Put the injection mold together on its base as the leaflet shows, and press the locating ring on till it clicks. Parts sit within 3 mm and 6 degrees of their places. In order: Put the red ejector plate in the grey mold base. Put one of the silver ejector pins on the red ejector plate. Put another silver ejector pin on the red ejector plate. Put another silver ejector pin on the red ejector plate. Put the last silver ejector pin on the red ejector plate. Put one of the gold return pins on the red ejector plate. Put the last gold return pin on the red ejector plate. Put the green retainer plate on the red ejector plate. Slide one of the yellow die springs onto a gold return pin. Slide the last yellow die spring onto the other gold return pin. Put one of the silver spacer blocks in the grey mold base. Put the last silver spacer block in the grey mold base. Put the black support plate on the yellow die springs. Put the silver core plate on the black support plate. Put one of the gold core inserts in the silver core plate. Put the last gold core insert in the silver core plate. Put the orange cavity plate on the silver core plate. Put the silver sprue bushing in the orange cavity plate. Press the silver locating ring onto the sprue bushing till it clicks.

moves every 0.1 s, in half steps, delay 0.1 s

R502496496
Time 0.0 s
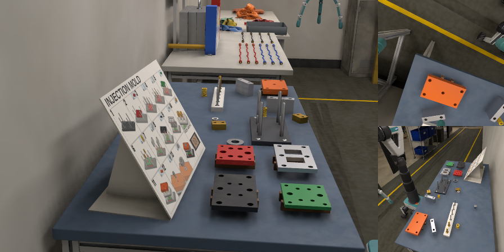C520 R631561751500600500476500403175t500404700i583548700m417548700e721497733

B503501506
B511504520
R497498496 B520508538
B526512551
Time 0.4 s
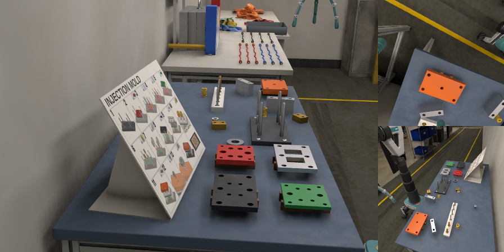C520 R618561747500600500482500402175t500404700i583548700m417548700e708497734

B529513556
B528512552
B521509540
B511504522
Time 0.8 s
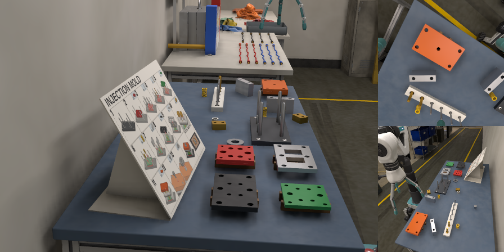C520 R582561731501600500497500400175t500404700i583548700m417548700e675497733

hold
hold
hold
hold
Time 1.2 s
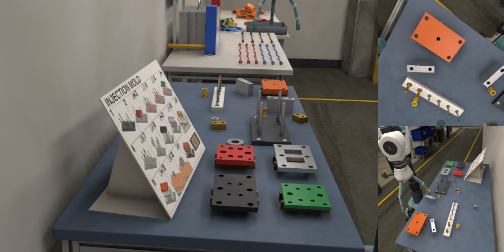C520 R581561731500600500498500400175t500404700i583548700m417548700e673497733

hold
hold
hold
hold
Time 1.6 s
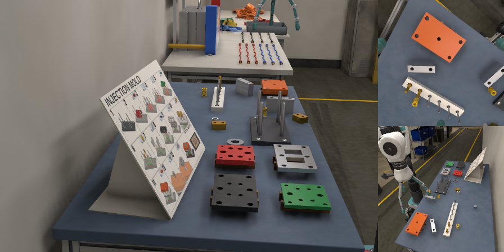C520 R581561731500600500498500400175t500404700i583548700m417548700e673497733

hold
hold
R498502474500494500500t500501500i499500500m501500500
R492510446500488500500t500505500i496498500m504498500
R481518409500480500500
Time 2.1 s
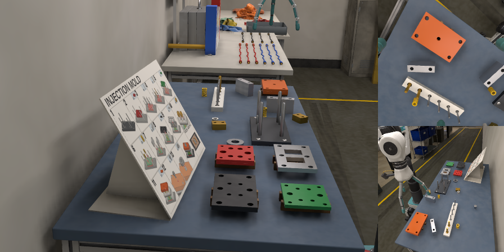C520 R581562729500600500499500400175t500405700i583548700m417548700e672497733

R476524384500474500500t500505501i493496502m507496502
R473528369500470500500t500519504i476486505m524486505
R472528362500468500500t500505501i494496502m506496502
R471530359500468500500t500495498i507504497m493504497
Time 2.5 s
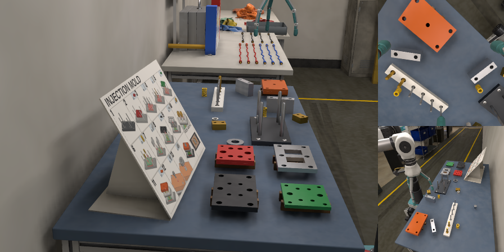C520 R576566711500600501514501401142t500420702i566538703m434538703e663497733

R472530357499468502500
R472530357497466501500
R472530357497466501500e409506480
R471530359498466499500e401506474
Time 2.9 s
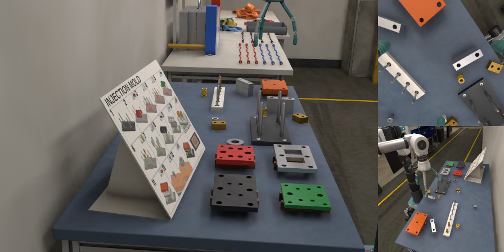C520 R570572687500600500533500406168t500409699i578545699m422545699e648499730

R471530359500468500500e398506467
R471530359500468500500e395514459
R471530359499468502500e394514452
R471530359499468502500
